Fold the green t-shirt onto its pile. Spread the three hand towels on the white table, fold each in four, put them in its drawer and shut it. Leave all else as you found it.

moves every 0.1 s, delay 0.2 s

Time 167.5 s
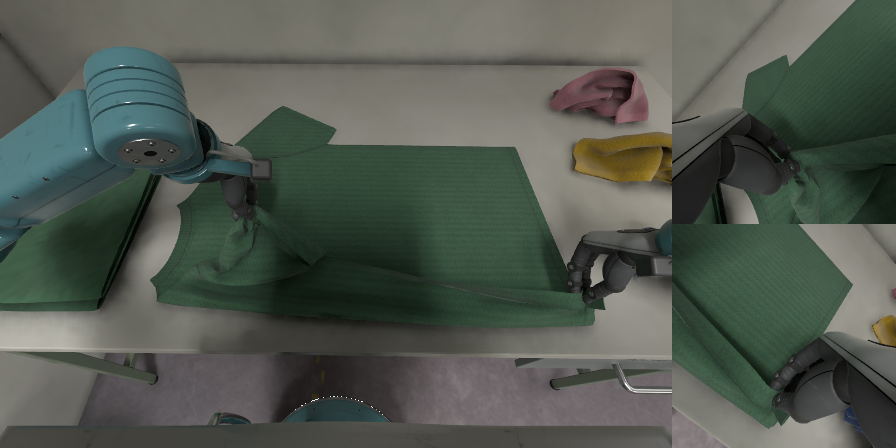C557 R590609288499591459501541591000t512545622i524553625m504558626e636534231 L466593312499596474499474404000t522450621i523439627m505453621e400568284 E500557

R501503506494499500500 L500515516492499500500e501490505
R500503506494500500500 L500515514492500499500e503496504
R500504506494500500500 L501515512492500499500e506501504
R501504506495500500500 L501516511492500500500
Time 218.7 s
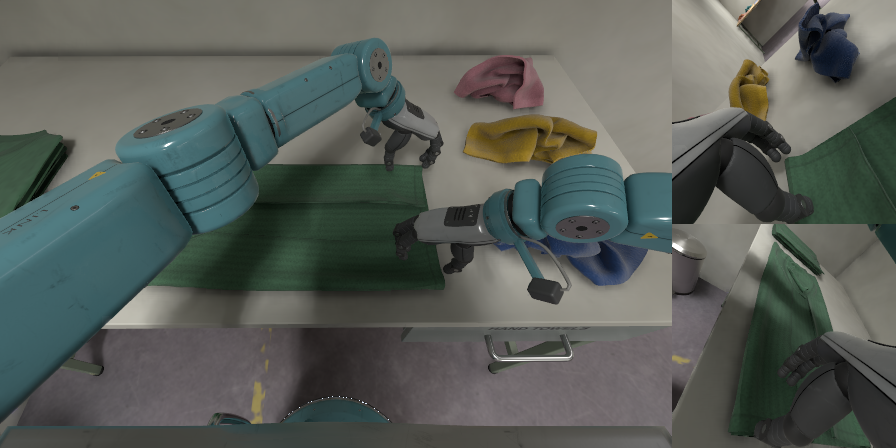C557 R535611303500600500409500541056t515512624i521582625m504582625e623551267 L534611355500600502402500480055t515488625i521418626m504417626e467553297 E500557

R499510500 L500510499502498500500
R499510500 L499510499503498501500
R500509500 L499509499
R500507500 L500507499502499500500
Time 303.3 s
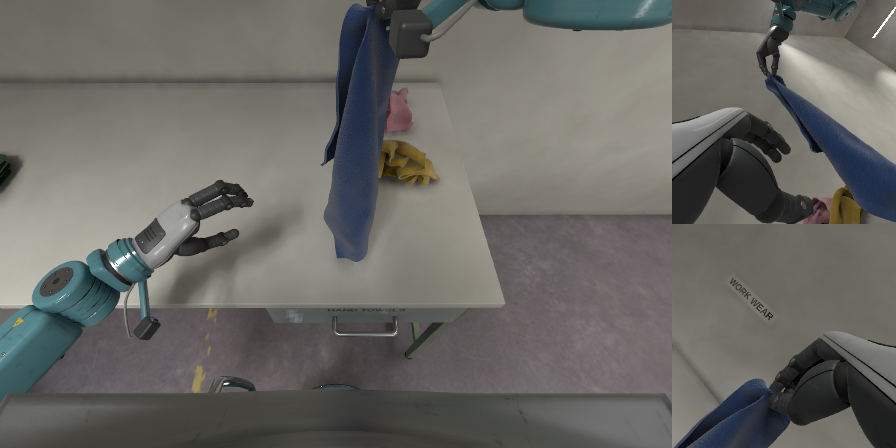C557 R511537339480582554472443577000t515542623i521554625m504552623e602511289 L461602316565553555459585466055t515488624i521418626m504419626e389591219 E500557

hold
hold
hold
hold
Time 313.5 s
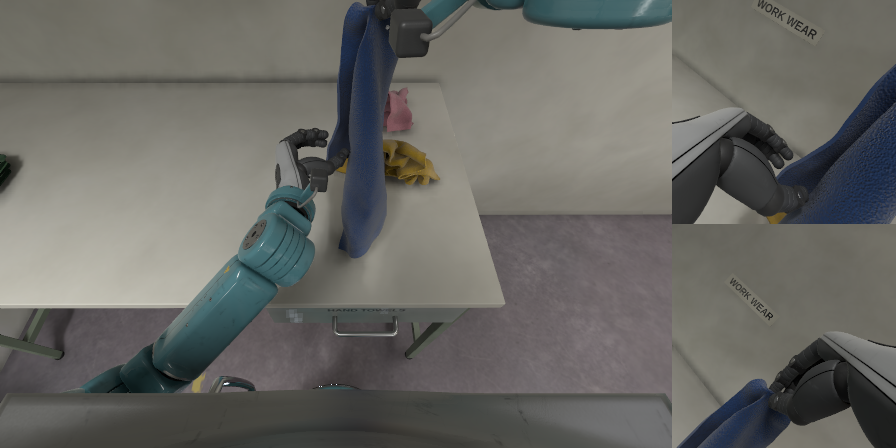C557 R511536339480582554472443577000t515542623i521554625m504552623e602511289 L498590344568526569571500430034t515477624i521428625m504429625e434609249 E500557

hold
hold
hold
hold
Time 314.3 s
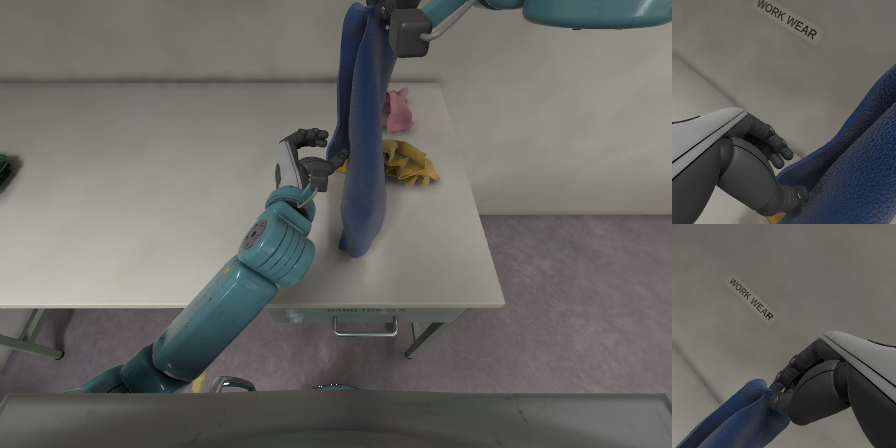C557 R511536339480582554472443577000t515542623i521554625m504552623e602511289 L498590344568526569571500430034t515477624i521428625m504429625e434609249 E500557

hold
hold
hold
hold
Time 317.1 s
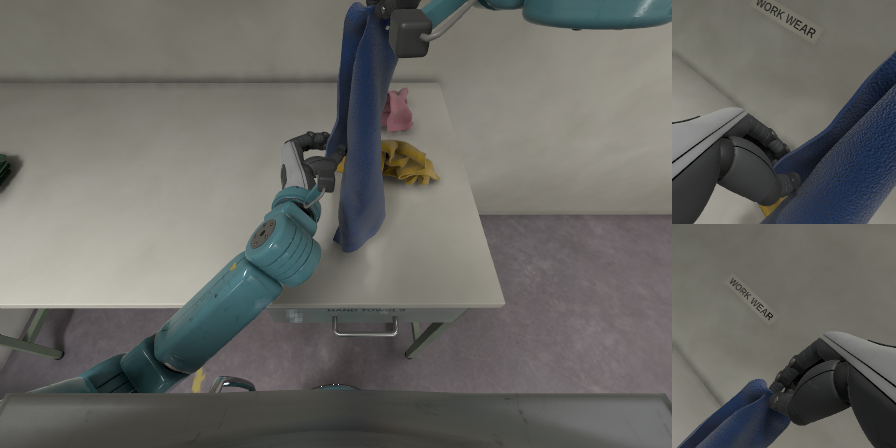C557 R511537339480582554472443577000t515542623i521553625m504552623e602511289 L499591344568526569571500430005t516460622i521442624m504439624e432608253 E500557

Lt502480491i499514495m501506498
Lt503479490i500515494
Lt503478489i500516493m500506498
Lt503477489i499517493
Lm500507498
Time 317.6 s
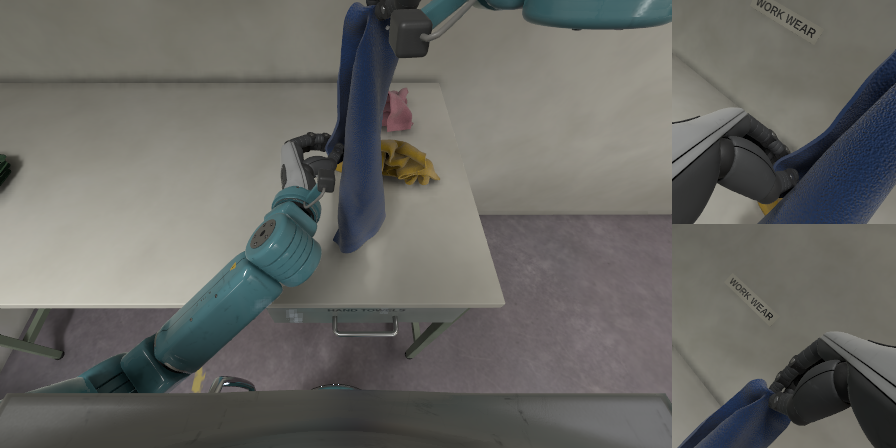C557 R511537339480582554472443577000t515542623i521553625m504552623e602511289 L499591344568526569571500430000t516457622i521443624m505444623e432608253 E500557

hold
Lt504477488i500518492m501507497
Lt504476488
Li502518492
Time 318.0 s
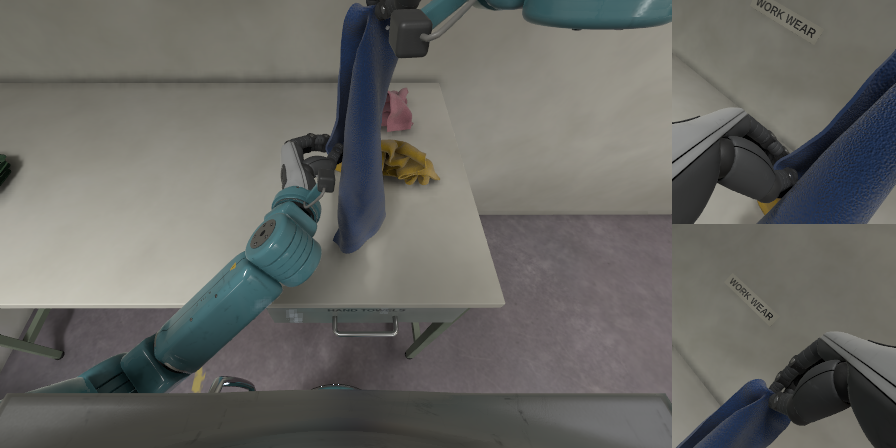C557 R511537339480582554472443577000t515542623i521553625m504552623e602511289 L500591344568526569571500430000t515456622i519444624m504445623e432608253 E500557

hold
hold
hold
hold
hold
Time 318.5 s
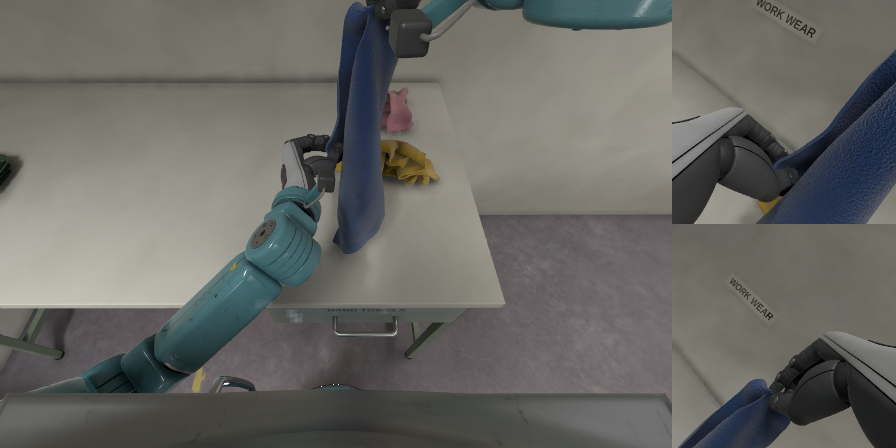C557 R511537339480582554472443577000t515542623i521553625m504552623e602511289 L500591344568526569571500430000t515456622i518444624m504445624e432608253 E500557

L495497500500502505500
L489493500501504510500
L484491499502505512500
L481491499502505512500
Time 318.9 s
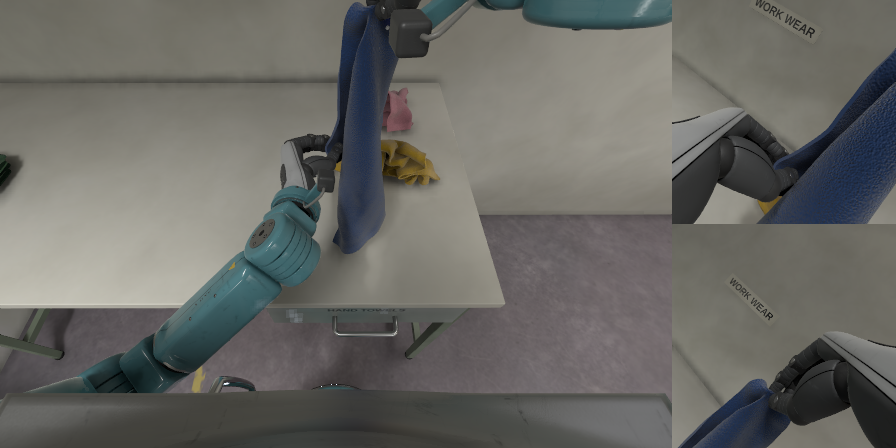C557 R511537339480582554472443577000t515542623i521553625m504552623e602511290 L499591344568526569571501429000t516456622i518444624m504445624e431608253 E500557

L480489499502505511500
L479488498502505511500e468487509
L478488498502505512500
L478487498502505512500
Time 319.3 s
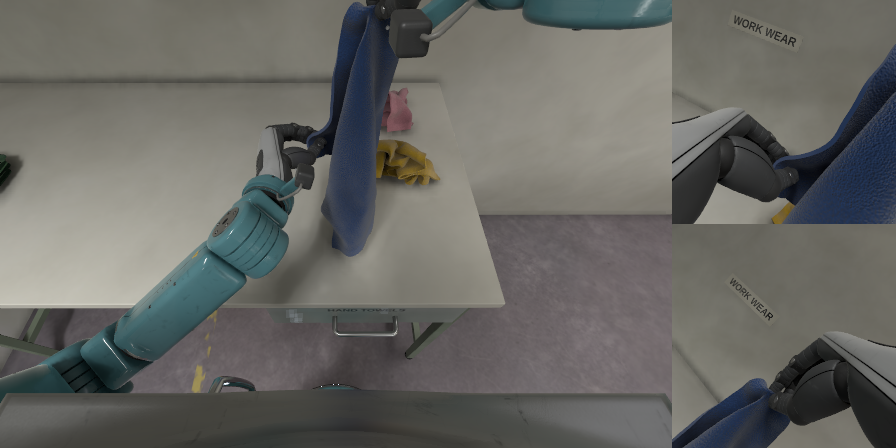C557 R511537339480582554472443577000t515542623i521553625m504552623e602511289 L491586343567537564564516424000t516456622i518444624m504445624e421604256 E500557

L479486499502505512500
L480486499502505512500
L481485499502505512500
L482484498502505513500
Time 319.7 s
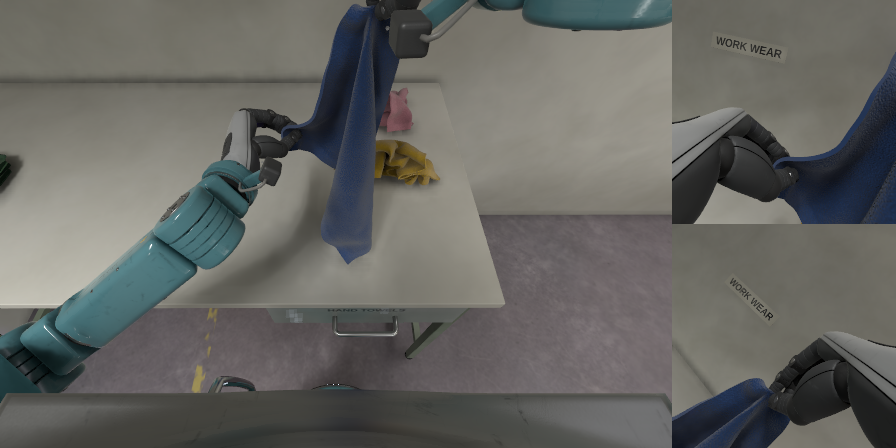C557 R511537339480582554472443577000t515542623i521553625m504552623e602511289 L483582342565546561555527421000t516456622i518444624m504445624e408598260 E500557

L482483498502505513500e472474509
L482481499503506513500
L483480499503506513500
L484479498502506514500
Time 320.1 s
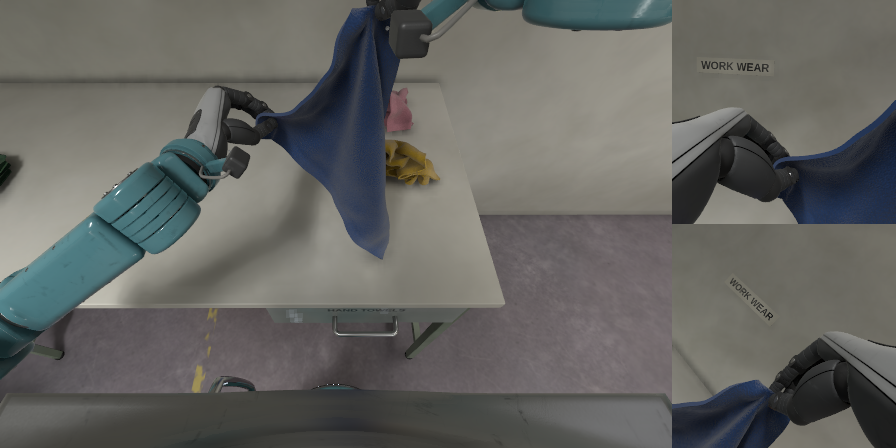C557 R511537339480582554472443577000t515542623i521553625m504552623e602511290 L474575342559557558542540418000t516456622i518444624m504445624e396589263 E500557

L485478498502505514500
L487478498502506513500
L489478499502506513500
L491478499502505513500
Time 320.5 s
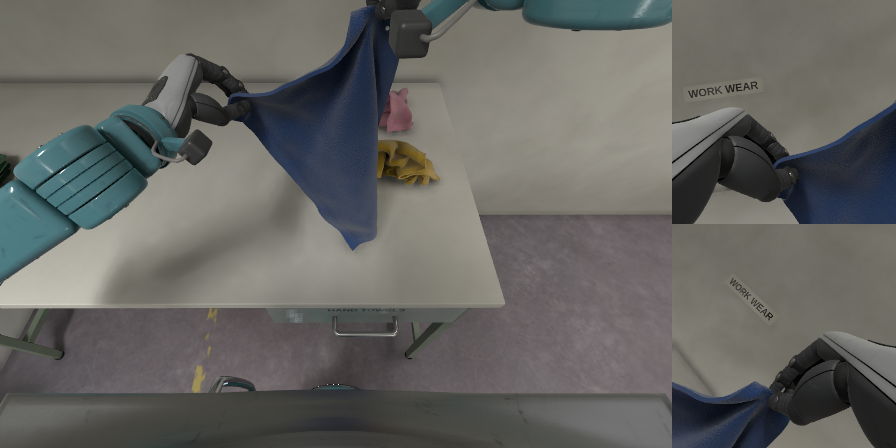C557 R511537339480582554472443577000t515542623i521553625m504552623e602511289 L467567341551566555526550417000t516456622i518444624m504445624e386577266 E500557

L493477498502505513500
L494476498502505512500
L494475498502505511500
L495474498502505511500e494475507
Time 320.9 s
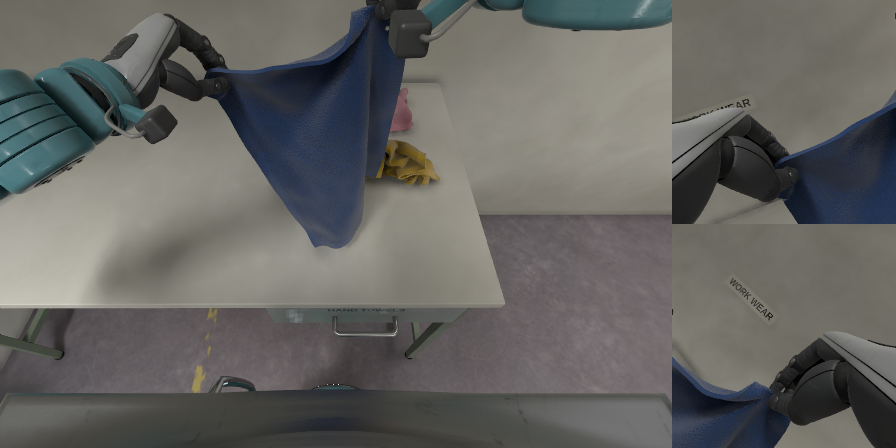C557 R511537339480582554472443577000t515542623i521553625m504552623e602511290 L462558340542573554509555417000t516456622i518444624m504445624e381566269 E500557

L495474499502505512500
L496475499502505512500
L497477499503505512500
L497480498503505512500
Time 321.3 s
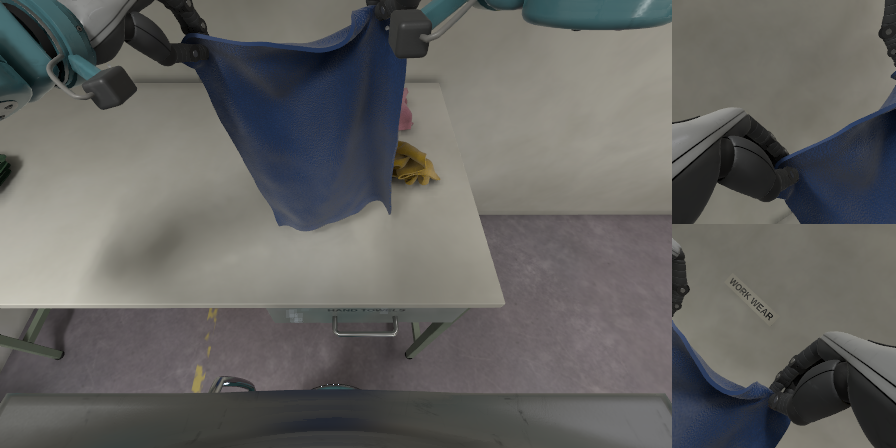C557 R511537339480582554472443577000t515542623i521553625m504552623e602511290 L460548339534577553495558419000t516456622i518444624m504445624e379556272 E500557

L498484499502505511500
L498487499502504510500
L499493500501503507500
hold
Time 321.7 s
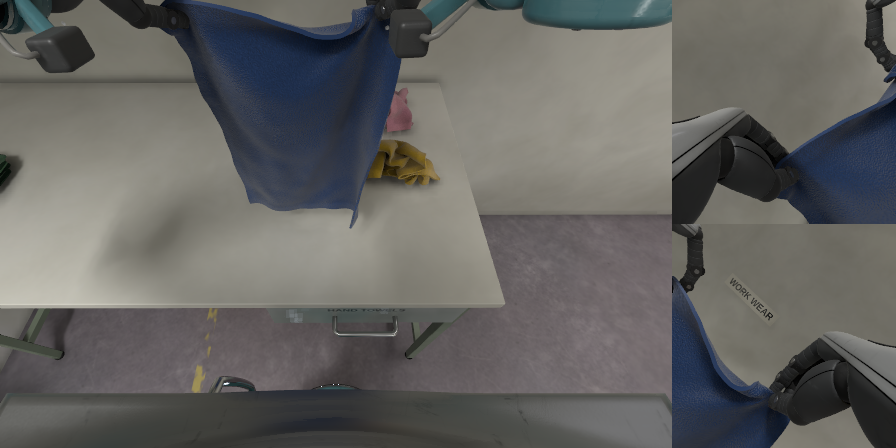C557 R511537339480582554472443577000t515542623i521554625m504552623e602511290 L458539339524581554479558422000t516456622i518444624m504446624e379549275 E500557

hold
hold
hold
hold
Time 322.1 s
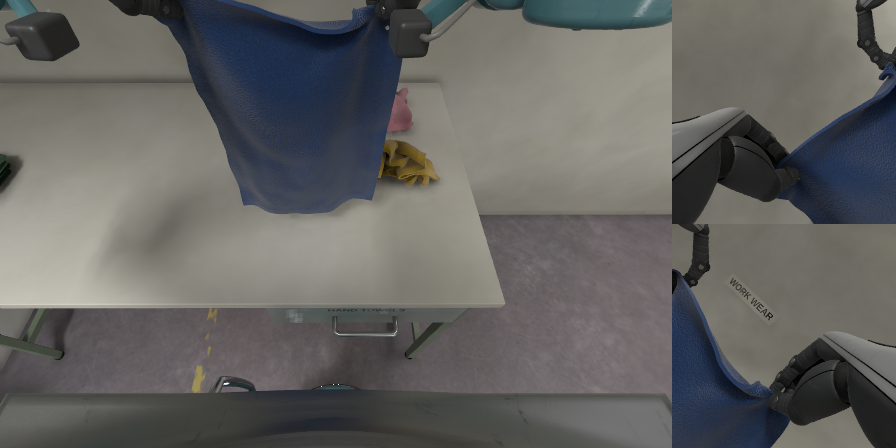C557 R511537339480582554472443577000t515542623i521554625m504552623e602511290 L458537339520582554472557423000t516456622i518444624m504446624e379547275 E500557

hold
hold
hold
hold
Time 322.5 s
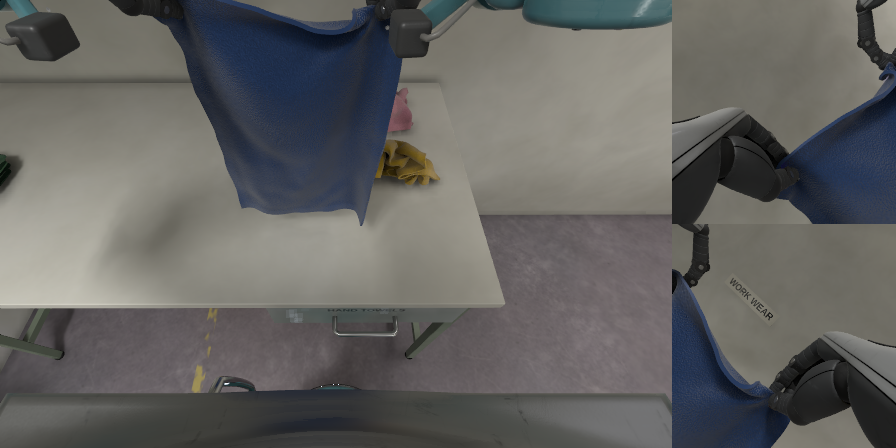C557 R511537339480582554472443577000t515542623i521554625m504552623e602511289 L458537339520582554472557423000t516456622i518444624m504446624e379547275 E500557

hold
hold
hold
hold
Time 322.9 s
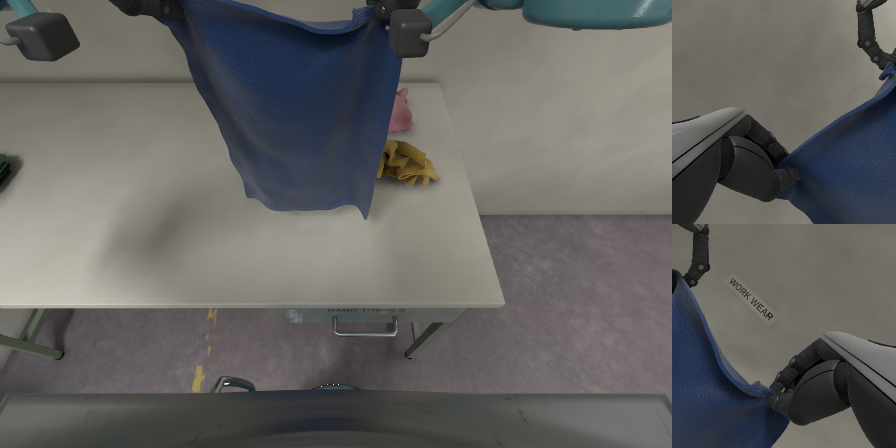C557 R511537339480582554472443577000t515542623i521554625m504552623e602511289 L458537339520582554472557423000t516456622i518444624m504446624e379547275 E500557

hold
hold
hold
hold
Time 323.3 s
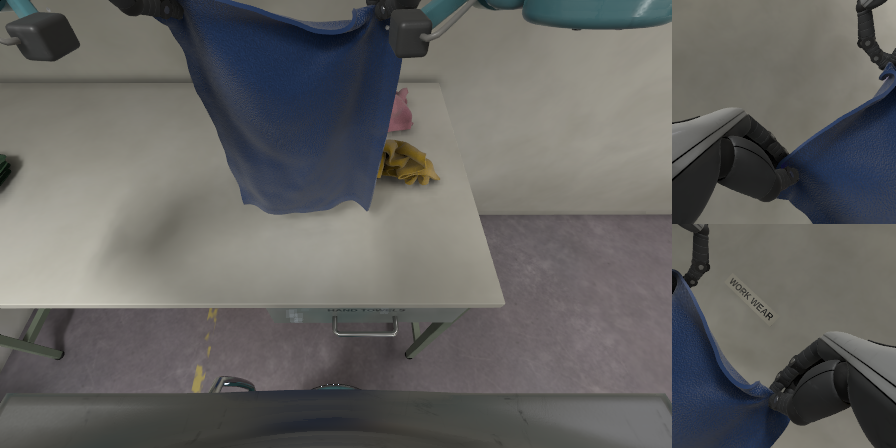C557 R511537339480582554472443577000t515542623i521554625m504552623e602511289 L458537339520582554472557423000t516456622i518444624m504446624e379547275 E500557

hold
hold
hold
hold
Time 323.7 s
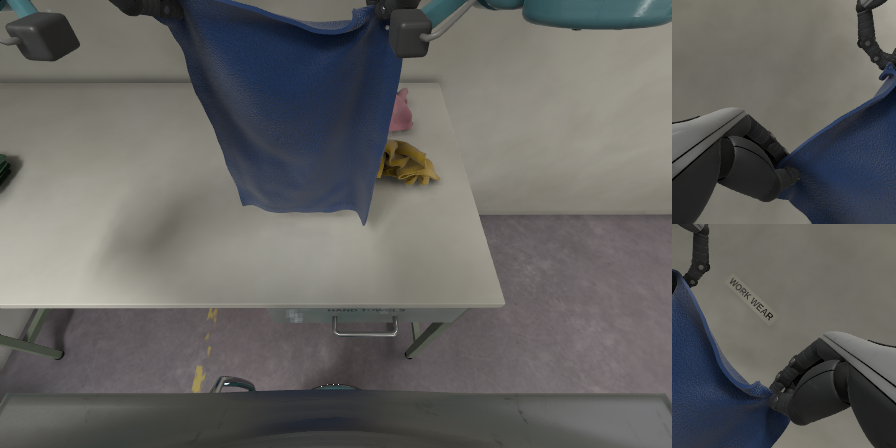C557 R511537339480582554472443577000t515542623i521554625m504552623e602511289 L458537339520582554472557423000t516456622i518444624m504446624e379547275 E500557

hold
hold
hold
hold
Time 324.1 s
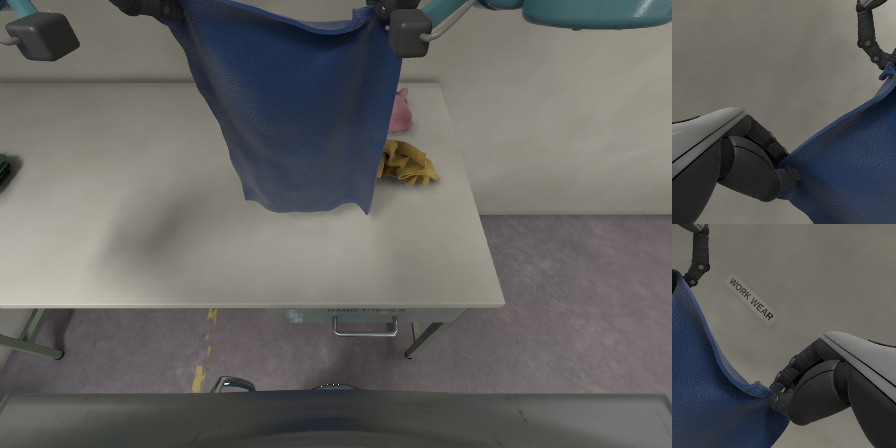C557 R511537339480582554472443577000t515542623i521554625m504552623e602511289 L458537339520582554472557423000t516456622i518444624m504446624e379547275 E500557

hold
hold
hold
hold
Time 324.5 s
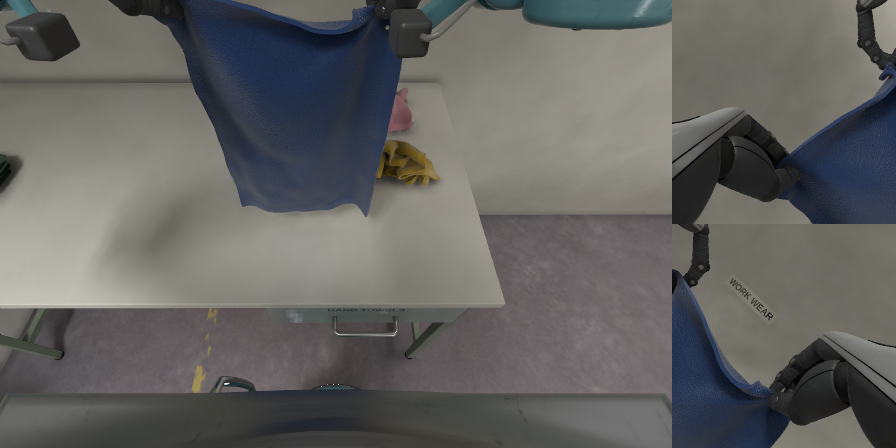C557 R511537339480582554472443577000t515542623i521554625m504552623e602511289 L458537339520582554472557423000t516456622i518444624m504446624e379547275 E500557

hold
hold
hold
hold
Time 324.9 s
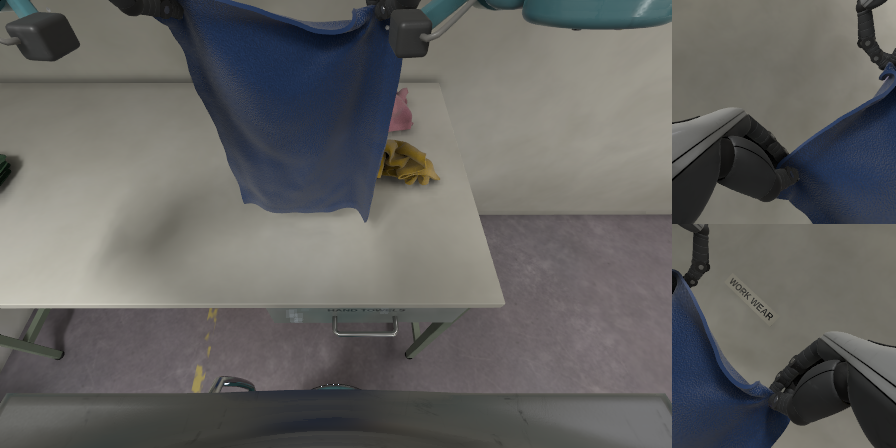C557 R511537339480582554472443577000t515542623i521554625m504552623e602511289 L458537339520582554472557423000t516456622i518444624m504446624e379547275 E500557

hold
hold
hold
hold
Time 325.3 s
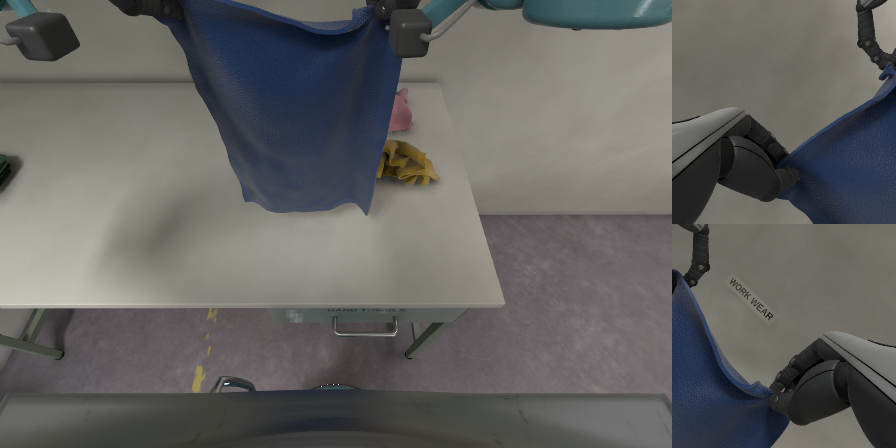C557 R511537339480582554472443577000t515542623i521554625m504552623e602511289 L458537339520582554472557423000t516456622i518444624m504446624e379547275 E500557

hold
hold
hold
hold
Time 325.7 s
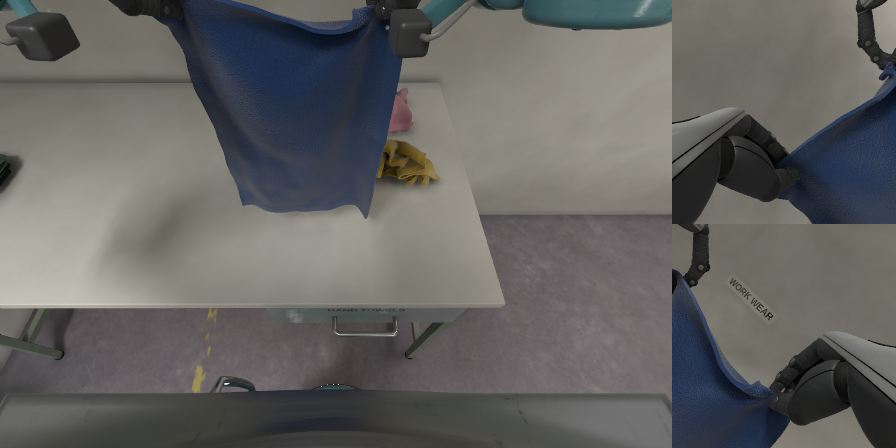C557 R511537339480582554472443577000t515542623i521554625m504552623e602511289 L458537339520582554472557423000t516456622i518444624m504446624e379547275 E500557

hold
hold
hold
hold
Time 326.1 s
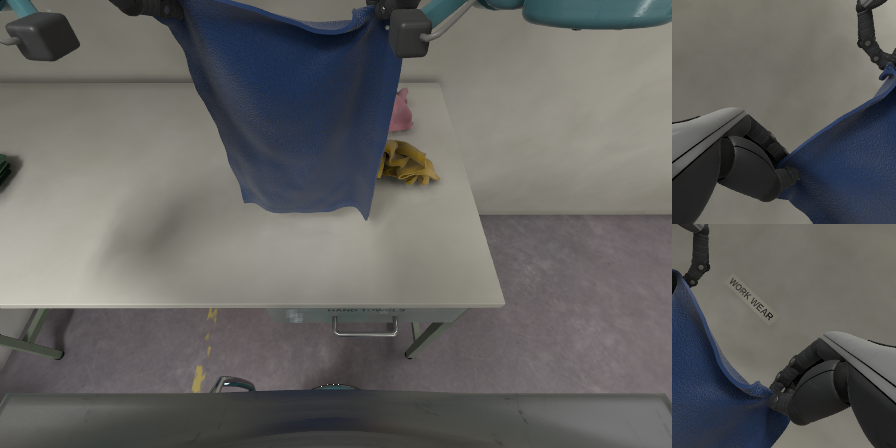C557 R511537339480582554472443577000t515542623i521554625m504552623e602511289 L458537339520582554472557423000t516456622i518444624m504446624e379547275 E500557

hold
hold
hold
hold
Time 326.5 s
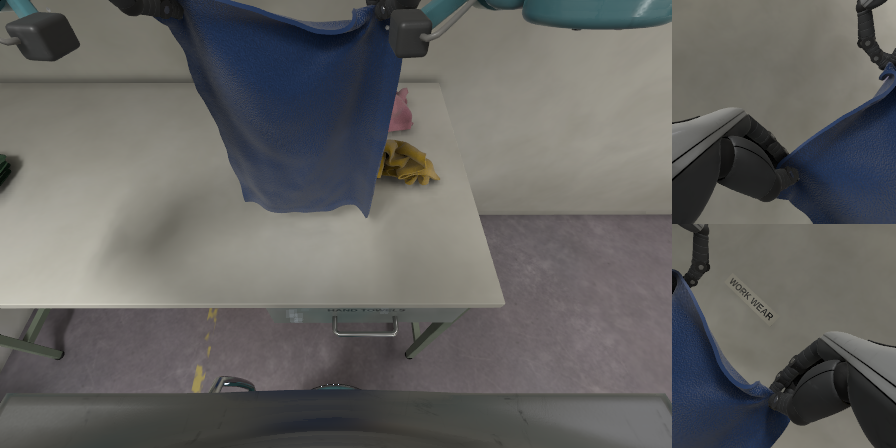C557 R511537339480582554472443577000t515542623i521554625m504552623e602511289 L458537339520582554472557423000t516456622i518444624m504446624e379547275 E500557

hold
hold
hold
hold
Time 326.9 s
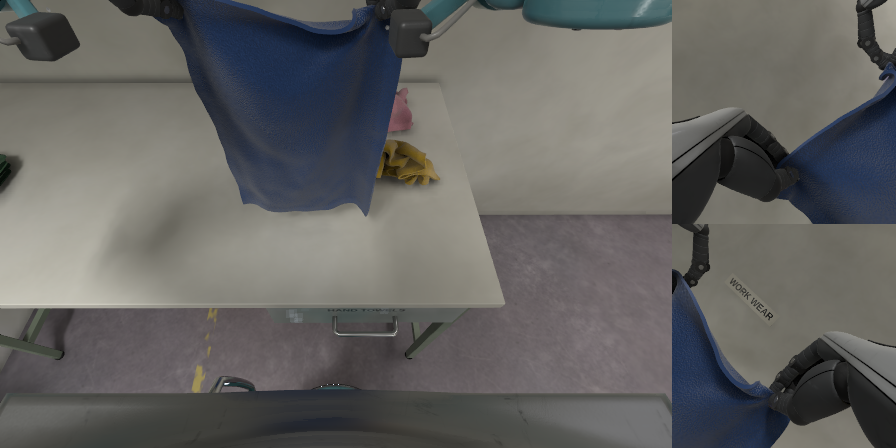C557 R511537339480582554472443577000t515542623i521554625m504552623e602511289 L458537339520582554472557423000t516456622i518444624m504446624e379547275 E500557

Re500505502
Re501519507
Re500531511
Re497534512
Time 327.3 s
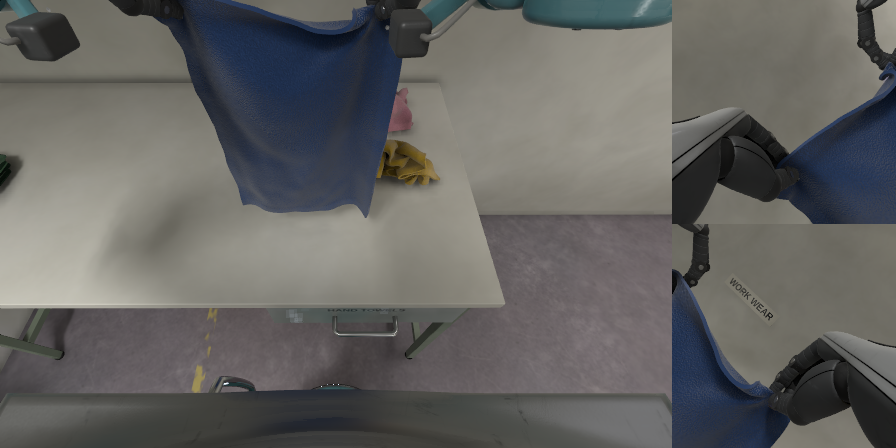C557 R511537339480582554472443577000t515542623i521554625m504552623e602512290 L458537339520582554472557423000t516456622i518444624m504446624e379547275 E500557

Re494534511
Re493534510
Re491534509
Re487537509
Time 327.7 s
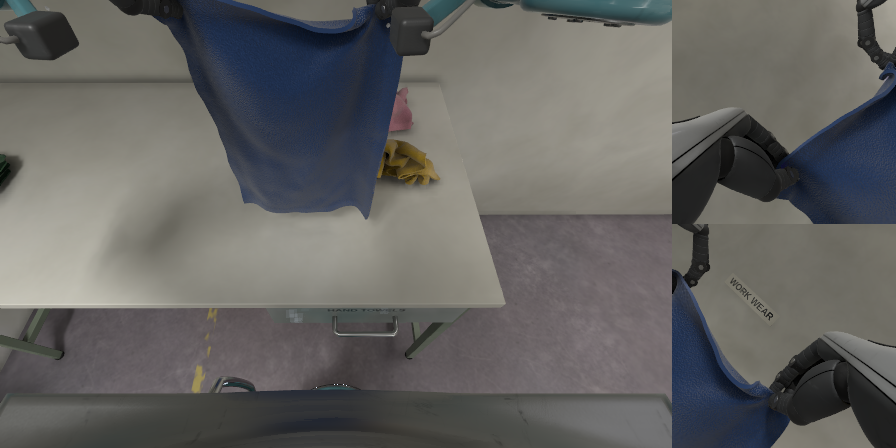C557 R511536339480582554472443577000t515542623i521554625m504552623e600525294 L458536339520582554472557423000t516456622i518444624m504446624e379547275 E500557

Re485537508
Re484533506
hold
hold
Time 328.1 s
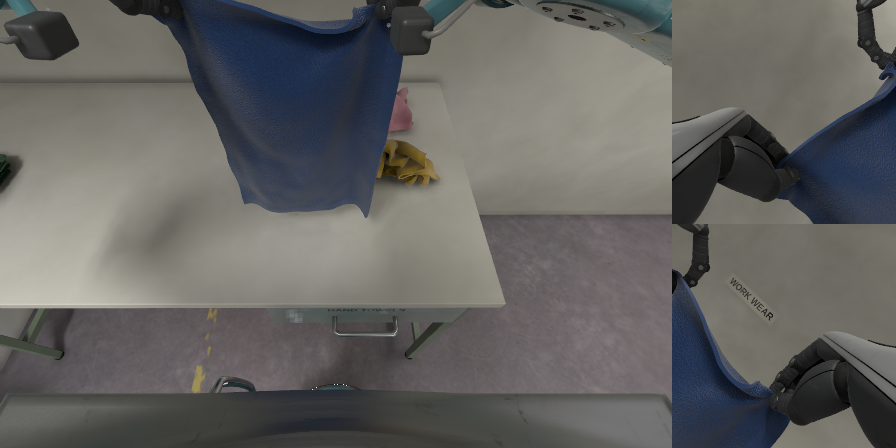C557 R511536339480582553472443577000t515542623i521554625m504552623e595540298 L458536339520582554472557423000t516456622i518444624m504446624e379547275 E500557

hold
hold
hold
hold
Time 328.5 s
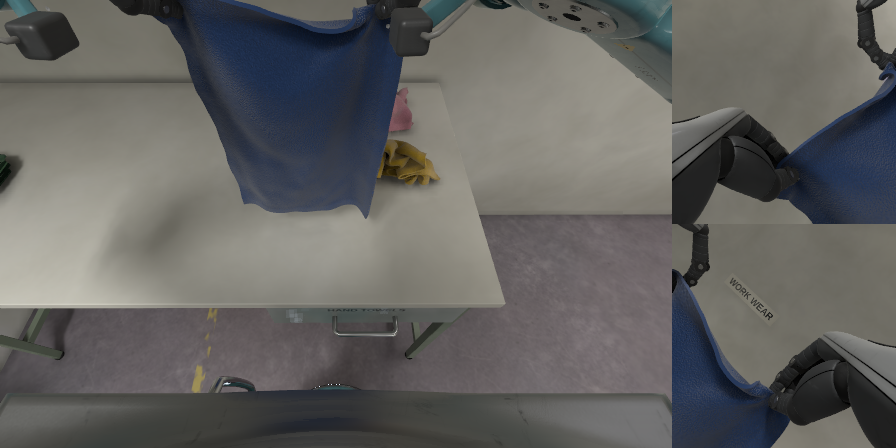C557 R511536339480582554472443577000t515542623i521554625m504552623e593545299 L458537339520582554472557423000t516456622i518444624m504446624e379547275 E500557

hold
hold
hold
hold
hold
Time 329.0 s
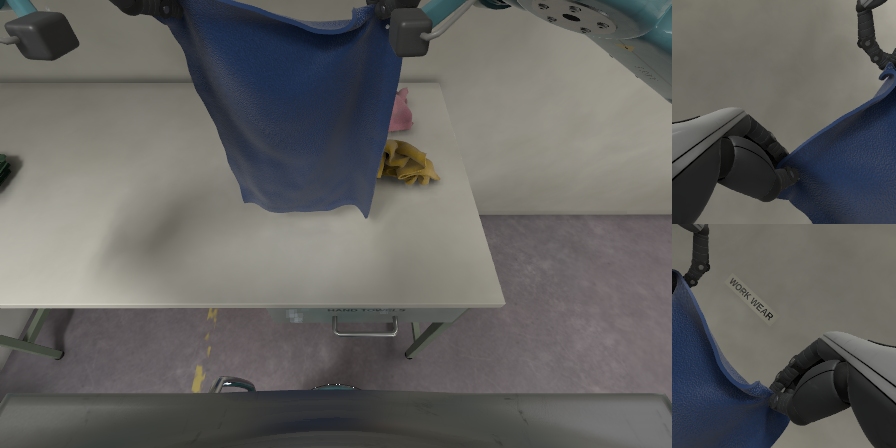C557 R511536339480582554472443577000t515542623i521554625m504552623e593545299 L458537339520582554472557423000t516456622i518444624m504446624e379547275 E500557

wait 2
B500501500
B500506500
B501512500
B502519500
L498500500 B503527500
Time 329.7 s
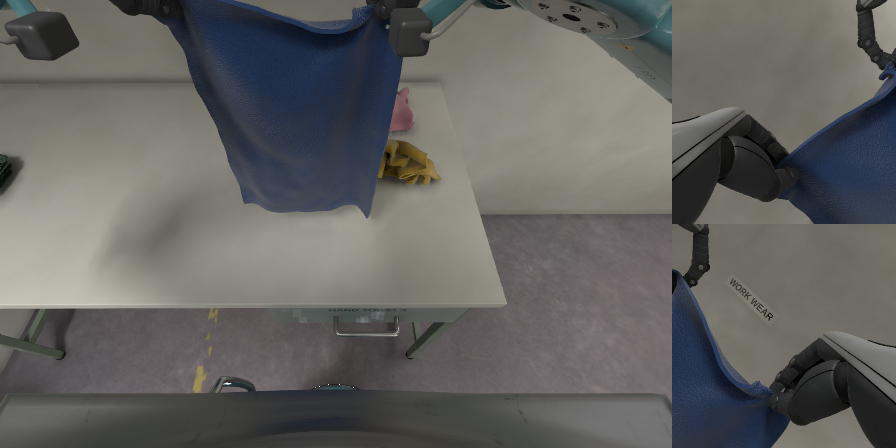C557 R511536339480582554472443577000t515542623i521554625m504552623e593545299 L458536339520582554472557423000t516456622i518444624m504446624e379547275 E500557

B503534500
B503539500
B503545501
B504550501
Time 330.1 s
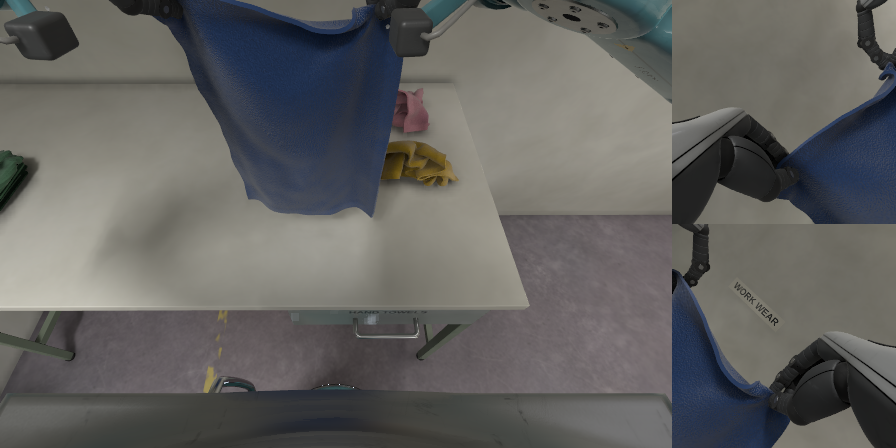C557 R511536339480582554472443577000t515542623i521554625m504552623e595545298 L458536339520582554472557423000t516456622i518444624m504446624e381547275 E500557

B505555500
B505559500
B505563500
B505566501
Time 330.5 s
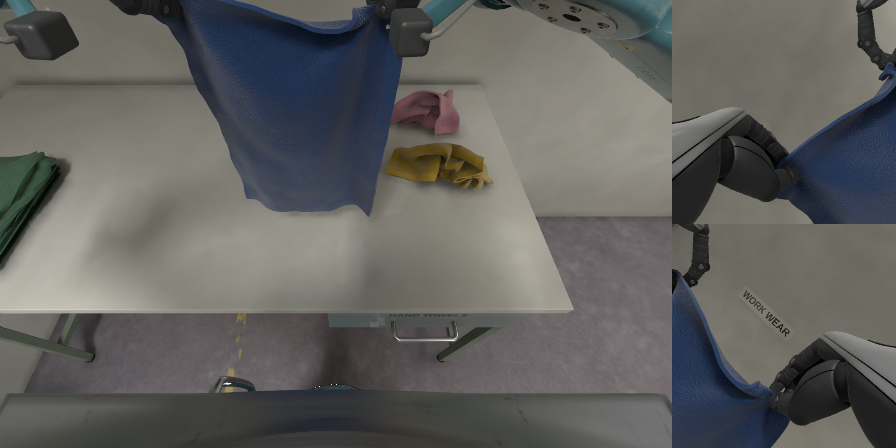C557 R511536339480582554472443577000t515542623i521554625m504552623e593545299 L458536339520582554472557423000t516456622i518444624m504446624e379547276 E500557

B506568501
B506570500
B506571500
B506571500
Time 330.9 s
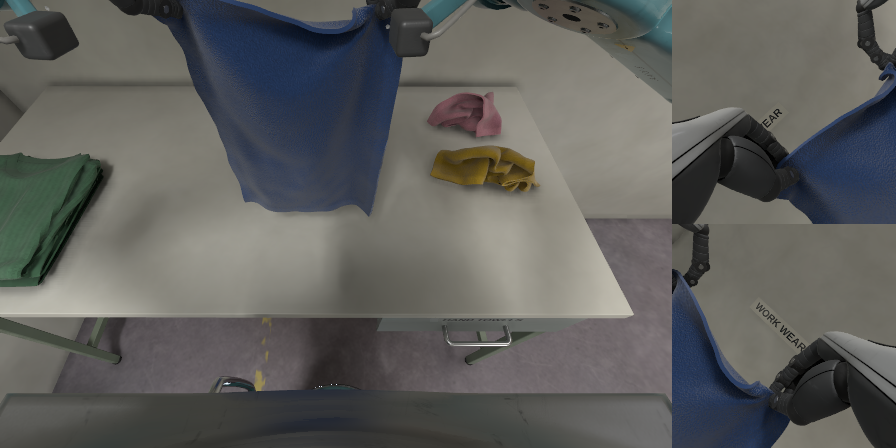C557 R511536339480582554472443577000t515542623i521554625m504552623e597545298 L458536339520582554472557423000t516456622i518444624m504446624e383547275 E500557

B506570501
B505569501
B505568500
B506565500
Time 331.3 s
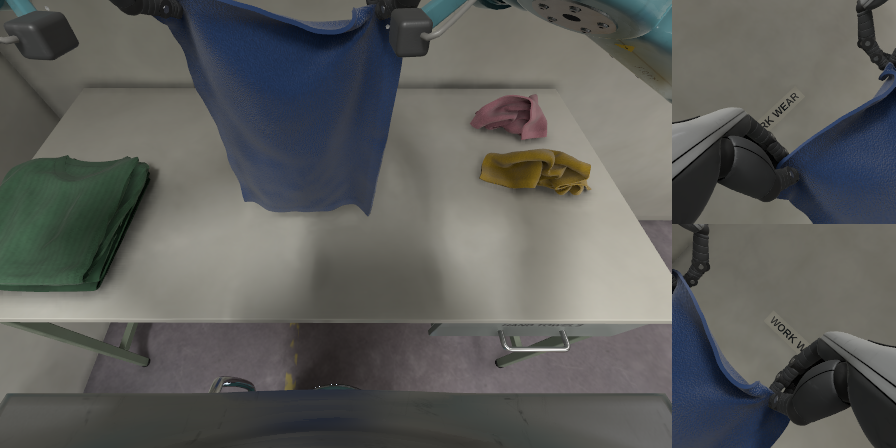C557 R511536339480582554472443577000t515542623i521554625m504552623e593545299 L458536339520582554472557423000t516456622i518444624m504446624e380547276 E500557

B505561501
B505557501
B504553500
B504548500
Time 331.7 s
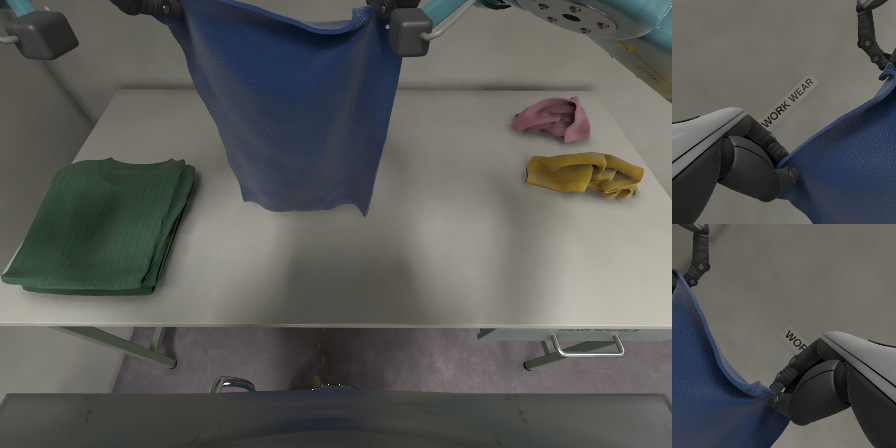C557 R511536339480582554472443577000t515542623i521554625m504552623e594545299 L458537339520582554472557423000t516456622i518444624m504446624e380547275 E500557

B504542500
B503536500
B502530500
B502523500
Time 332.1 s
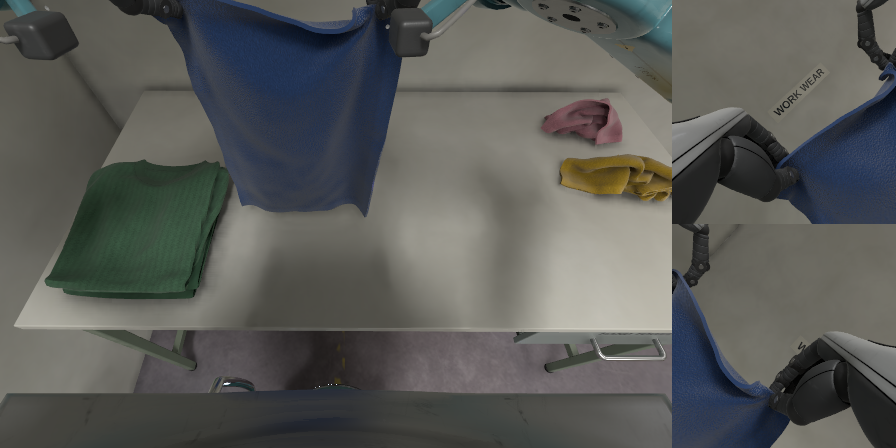C557 R511536339480582554472443577000t515542623i521554625m504552623e596545299 L458537339520582554472557423000t516456622i518444624m504446624e382547275 E500557

B502516500
B501509500
hold
hold
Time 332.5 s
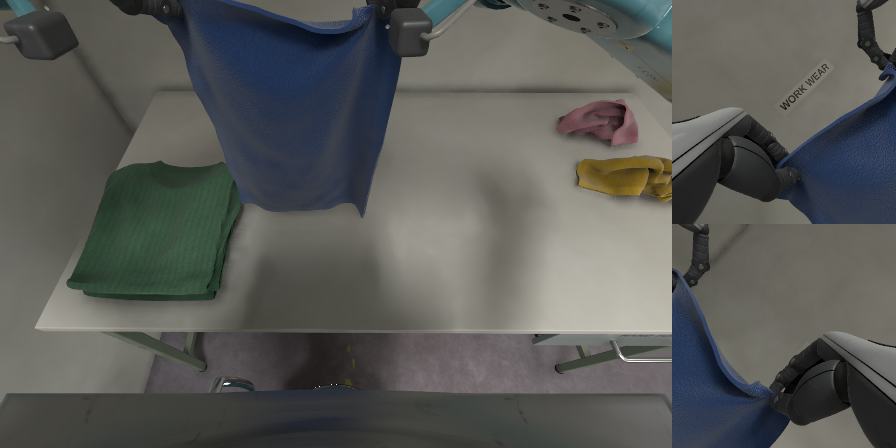C557 R511536339480582554472443577000t515542623i521554625m504552623e594545299 L458537339520582554472557423000t516456622i518444624m504446624e380547275 E500557

hold
hold
hold
R501501507 L501501507
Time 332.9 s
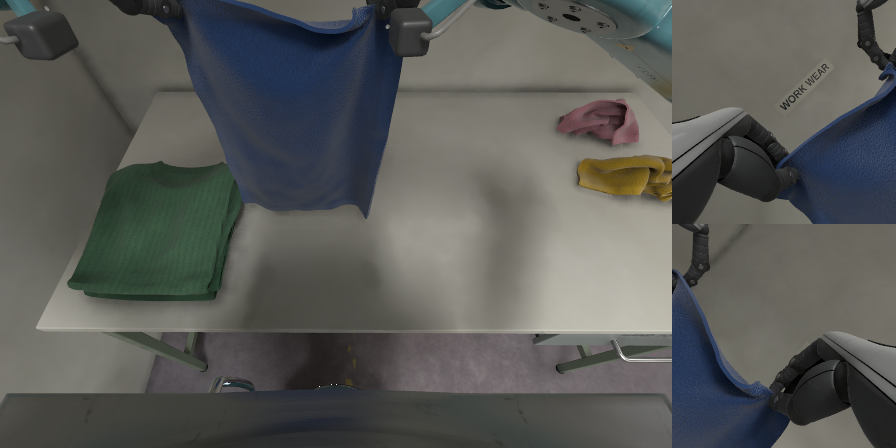C557 R511536339480582554472443577000t515542623i521554625m504552623e593545299 L458536339520582554472557423000t516456622i518444624m504446624e379547276 E500557

R503502515501501500500 L502501515
R504503521 L503503521501499500500
R504502523 L503503523
R505502525501501500500 L504503525501499500500
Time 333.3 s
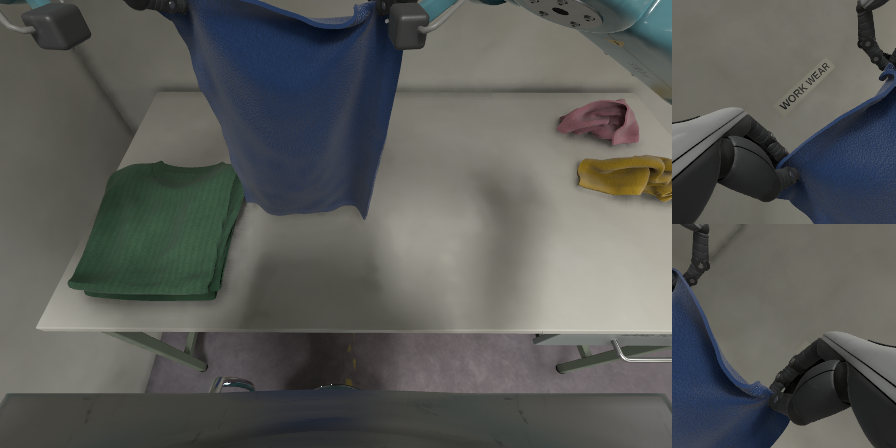C557 R512537343481582554472442577000t515542623i521554625m504552623e594545299 L458537343520582554472557423000t516456622i518444624m504446624e381547277 E500557

R505503527 L504502528
R505504530501501501500 L504503531501499500500
R506503532 L504504532
R506503533501501500500 L504504533501499499500
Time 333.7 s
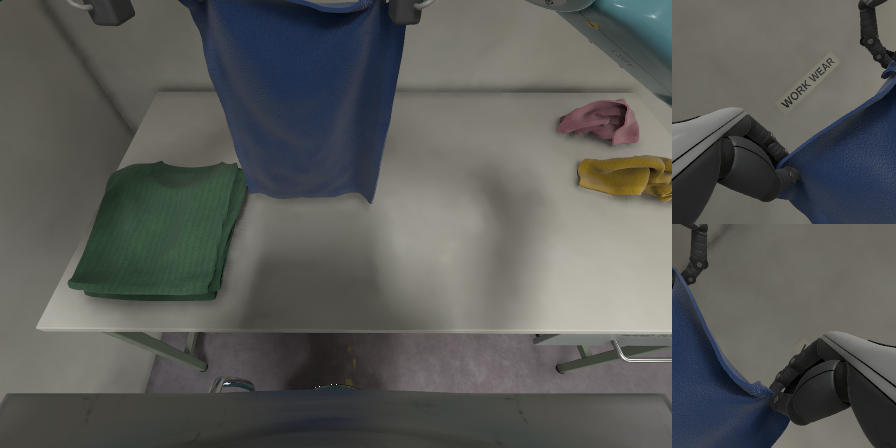C557 R514538354482581555473442577000t515542623i521554625m504552623e594546298 L460538354519581555473558423000t516456622i518444624m504446624e385550282 E500557

R506503534501501500500 L505504534
R506504535 L505504535501499500500
R506504536501501501500 L504503536501499500500m500507497
R506504536 L505503537501499500500e518497514
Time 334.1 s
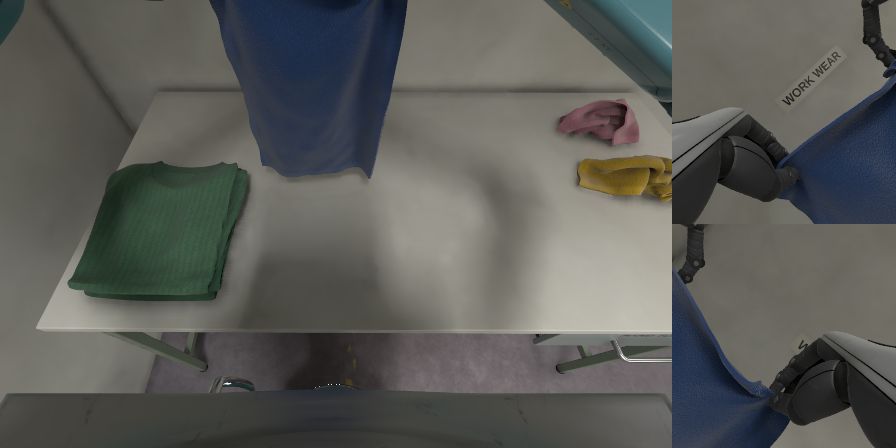C557 R516539367482581556474441577000t515542623i521554625m504552623e593547298 L461540367519581555474559423000t516456622i518444624m504446624e392551287 E500557

R506504536501501500500 L505504537501499500500e518496513
R506503536501501500500 L505504536501499500500
R506503535501501501500 L504503535501499499500i502519492
R506504534501501501500e485501506 L504503534501498499500
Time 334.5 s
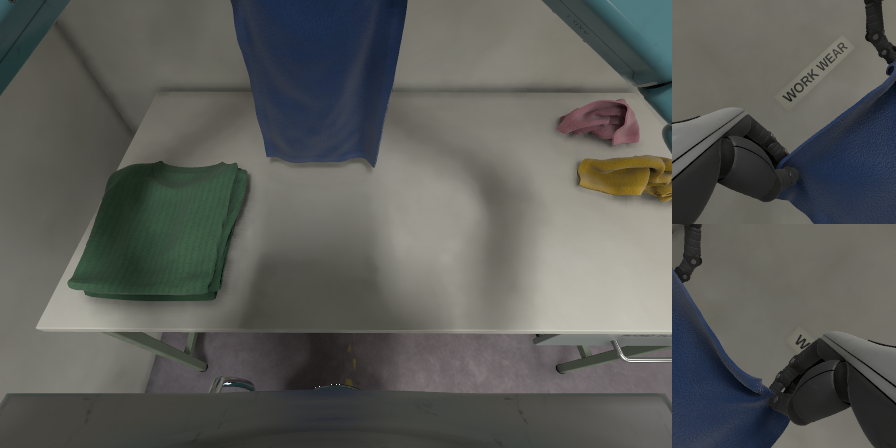C557 R519541382482581556476441577000t515542623i521554625m504552623e590546300 L463541382518581556475559423000t516456622i518444624m504446624e400550293 E500557

R506504533501501500500 L505503534
R505504531501501500500 L505503532502499500500
R505502530502501500500 L504503530t504475488
R504503527 L503503527501499500500
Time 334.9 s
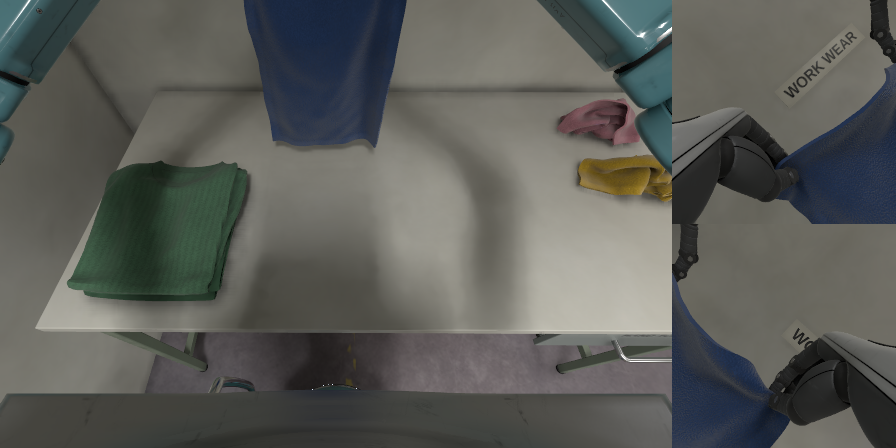C557 R521543398483580557477440577000t515542623i521554625m504552623e584545302 L465543399517580557477560423000t515456622i517444624m504446624e409548299 E500557

R504502525501501501500 L503502525501499500500
R503502523501502501500 L503501523t504475487m501508496
R503502520 L503502520501499500500i503520492
R502502516501501500500e485489503 L502501517501498500500
